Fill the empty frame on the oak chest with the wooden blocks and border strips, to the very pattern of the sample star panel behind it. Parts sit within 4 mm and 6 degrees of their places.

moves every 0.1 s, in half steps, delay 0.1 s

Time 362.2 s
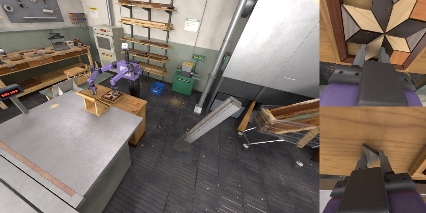C539 R262772631500600500599500490037e257714714 L343765632500600500408500539037e408658642

hold
L500500500500500500510
L500500500500500500506
hold
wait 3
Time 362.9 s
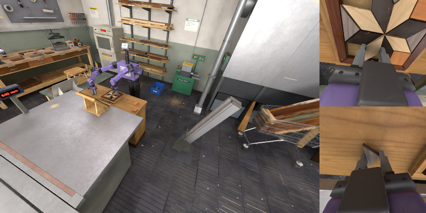C539 R262772631500600500599500489037e257714714 L343766632500600500408500539043e408658642

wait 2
L502486500
L507476498
L532476487e536484496
L562486472500502500500e559486488
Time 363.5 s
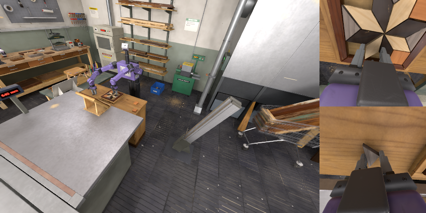C539 R262772631500600500599500490037e257714714 L343764632500600500408500539043e409657643

L593494457e582488483
L609498449500504500523e595490484
L619500445e602494488
L621500443500506500500e605498493
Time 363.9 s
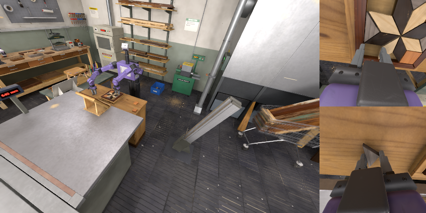C539 R262772631500600500599500489037e257714714 L356762626500600500409500540057e421655641

L623502446e604502497
L621502445500504498500e603506501
L621502445500504498500e602512505
L623504446500506498500e599516510
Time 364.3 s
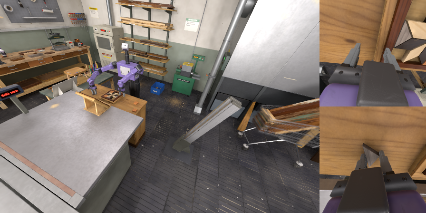C539 R262772631500600500599500490037e257714714 L377762617499600500410499543066e439655640

L623504446e597520516
L621506443499504498500e592524519
L621506443499504498500
L621506443
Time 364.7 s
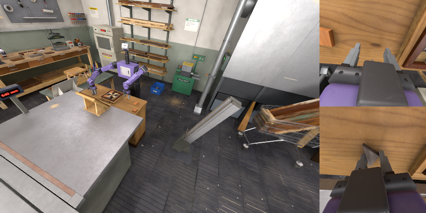C539 R262772631500600500599500489037e257714714 L397763608500600500411499545066e456658642

L616504446500504500500e576530525
L609504451500504498500e568532523
L595504456500504498500
L581504462
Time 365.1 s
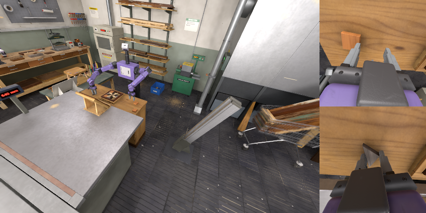C539 R262772631500600500599500490037e257714714 L417764598499600500412499548066e470664646

L562502472
L546500479498502500500
hold
L512500495
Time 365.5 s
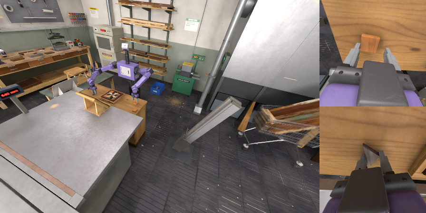C539 R262772630500600500599500490037e257714714 L429764593500600500413500549066e476667649

hold
hold
hold
L501510502
L501520504
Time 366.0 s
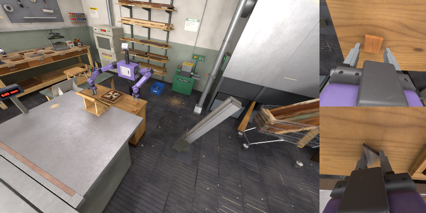C539 R262772631500600500599500490037e257714714 L431764592500600500413500549066e477667649

L503530505
L501532504500498500500
L501528502
L500524502e496514491
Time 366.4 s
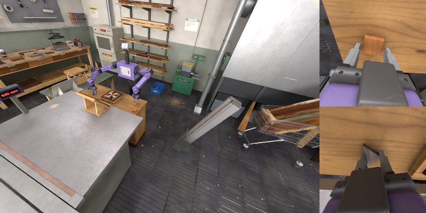C539 R262772631500600500599500490037e257714714 L431768593500600500413500549066e476668648

L500518500500500500500
L500512500
L500506500
hold
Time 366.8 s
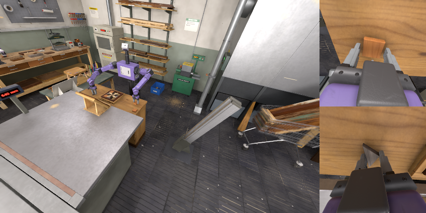C539 R262772631500600500599500489037e257714714 L431772593500600500413500549066e475670647

hold
L500500500500500500477
hold
hold
